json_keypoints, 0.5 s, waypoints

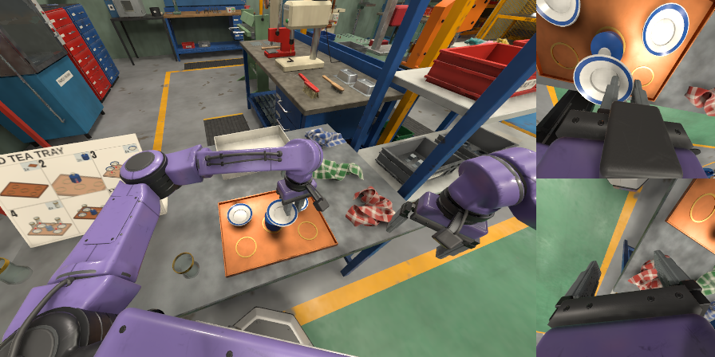R 361 -299 992, 0 0 -100, 45 89 0, 94. L 436 -11 927, -1 0 -100, 50 -87 -1, 26. Base. Head 10 48. Camera 128 13 1398, 66 11 -74, 17 -99 0
{"right": {"points": [361.4, -299.0, 1111.6, 335.3, -350.1, 991.7, 386.8, -248.4, 991.4]}, "left": {"points": [437.2, -10.9, 1046.8, 447.8, -30.4, 926.7, 424.9, 9.3, 926.9]}, "base": [0.0, 0.0, 0.000], "head": [0.167, 0.836]}

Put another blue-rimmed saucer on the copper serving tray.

{"right": {"points": [361.2, -299.1, 1111.5, 335.1, -350.0, 991.6, 386.6, -248.3, 991.4]}, "left": {"points": [448.0, -106.3, 1020.0, 457.2, -126.5, 900.1, 440.0, -87.1, 899.9]}}
